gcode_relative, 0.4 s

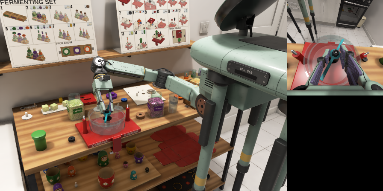R 529 353 108, -79 16 -60, 6 98 18, 30. Base. Camera -340 696 632, 76 -47 -44, -52 -86 3

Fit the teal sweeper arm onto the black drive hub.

G91 G1 X-0.4 Y0.3 Z-9.4 A0.0 B0.0 C0.0 S0.0
